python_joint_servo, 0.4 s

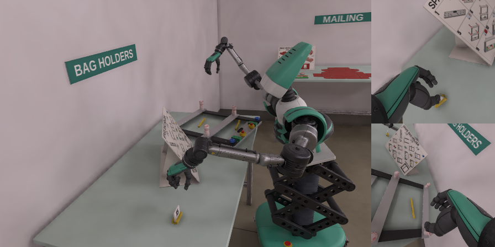R joints 128 66 -50 55 90 -116 -36, 475 -522 356, 0 1 -100, 83 56 1, 45, tips 15 17 124, 21 76 125, 4 76 125, -13 77 122, -28 79 109. L joints 109 72 -79 72 101 -70 -23, 618 467 127, 0 0 -100, -93 38 0, 26, tips 15 -26 125, 24 -67 125, 7 -67 126, -10 -40 66, -21 -39 60. Torso joints 132. Base. Camera 475 1315 753, 11 -91 -39, -99 -9 -8
right.servo_j([2.229, 1.158, -0.881, 0.966, 1.570, -2.021, -0.634])
right.gripper.move(0.045)
right.move_thumb(0.015, 0.017, 0.124)
right.move_index(0.021, 0.076, 0.125)
right.move_middle(0.004, 0.076, 0.125)
right.move_ring(-0.013, 0.077, 0.122)
right.move_little(-0.028, 0.079, 0.109)
left.servo_j([1.902, 1.249, -1.372, 1.250, 1.755, -1.214, -0.409])
left.gripper.move(0.026)
left.move_thumb(0.015, -0.026, 0.125)
left.move_index(0.024, -0.067, 0.125)
left.move_middle(0.007, -0.067, 0.126)
left.move_ring(-0.010, -0.040, 0.066)
left.move_little(-0.021, -0.039, 0.060)
torso.move(0.132)
base.move(0.000, 0.000, 0.000)

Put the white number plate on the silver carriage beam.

right.servo_j([2.224, 1.161, -0.881, 0.970, 1.573, -2.019, -0.634])
left.servo_j([1.887, 1.205, -1.443, 1.092, 1.749, -1.115, -0.413])
left.move_thumb(0.015, -0.026, 0.124)
left.move_middle(0.007, -0.066, 0.125)
left.move_little(-0.021, -0.040, 0.059)
torso.move(0.133)
